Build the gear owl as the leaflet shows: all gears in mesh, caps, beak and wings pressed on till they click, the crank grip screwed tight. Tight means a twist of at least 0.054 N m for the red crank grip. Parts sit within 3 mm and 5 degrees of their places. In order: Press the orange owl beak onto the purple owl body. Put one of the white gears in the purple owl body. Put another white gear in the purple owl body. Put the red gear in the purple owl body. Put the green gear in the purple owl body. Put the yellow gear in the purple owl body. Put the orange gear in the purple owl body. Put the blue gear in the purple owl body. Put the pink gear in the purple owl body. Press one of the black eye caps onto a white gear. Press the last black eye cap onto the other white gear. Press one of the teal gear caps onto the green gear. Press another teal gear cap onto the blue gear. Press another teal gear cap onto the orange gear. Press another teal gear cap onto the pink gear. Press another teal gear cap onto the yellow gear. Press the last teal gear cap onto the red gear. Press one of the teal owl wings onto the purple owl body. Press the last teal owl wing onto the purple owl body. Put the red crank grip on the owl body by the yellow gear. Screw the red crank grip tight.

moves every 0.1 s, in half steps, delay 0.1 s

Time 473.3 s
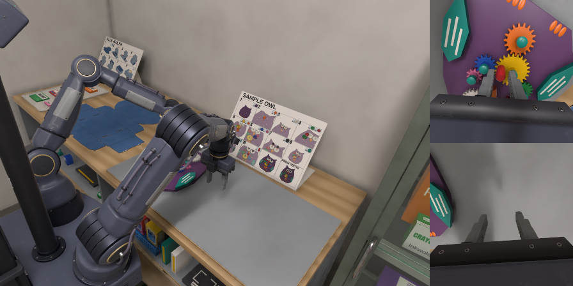C533 R513673450500600499580499439051e488579385 L467683496500600500404501528025e396590493

L500498498500392498500
L500498498500378500500
L498498498500378500500
L498498500500380500500
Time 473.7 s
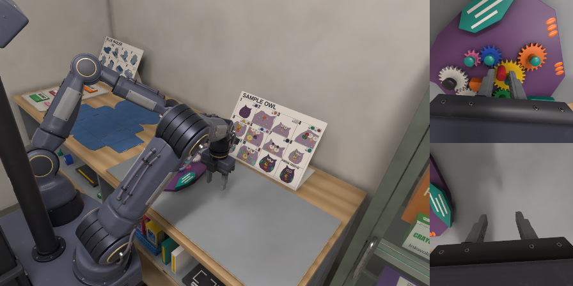C533 R513673450500600499580499439051e488579385 L467683496501600500411500455025e398587488

L498498500500378500500
L498498500498376500500
L498498500498380500500
L498498500500378500500
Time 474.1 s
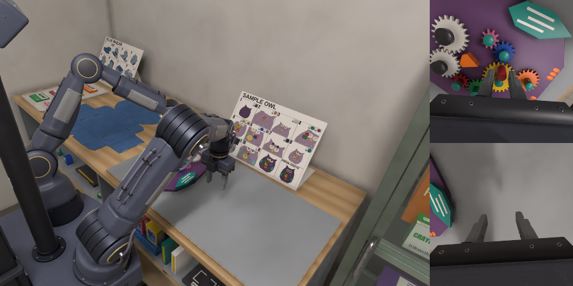C533 R513673450500600499580499439051e488579385 L467683496500600500476500403025e401584482

L498498498500376500500
L498498498500376498500
L498500500500376500500
L498500500500378500500
